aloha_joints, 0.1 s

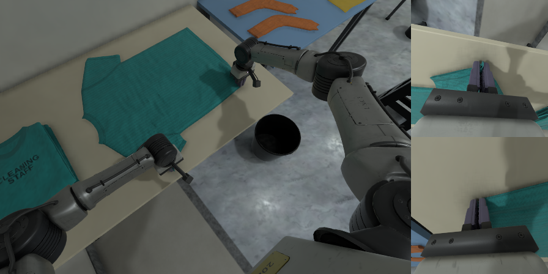R joints 63 52 -86 58 85 -68 6, 570 -508 22, 0 0 -100, -1 100 0, 4. L joints 68 10 -102 91 67 -76 87, 430 -43 24, 0 0 -100, -1 100 0, 5. Torso joints 378. Base. Head -37 66. Camera 207 -36 704, 32 -24 -92, -60 -80 0
[1.180, 0.172, -1.777, 1.595, 1.168, -1.324, 1.520, 0.05, 1.106, 0.903, -1.494, 1.005, 1.481, -1.178, 0.102, 0.04, 0.378, 0.000, 0.000, 0.000, -0.648, 1.157]

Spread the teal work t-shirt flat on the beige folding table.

[1.180, 0.182, -1.779, 1.641, 1.163, -1.340, 1.550, 0.07, 1.098, 0.951, -1.497, 1.116, 1.461, -1.176, 0.171, 0.00, 0.378, 0.000, 0.000, 0.000, -0.648, 1.157]
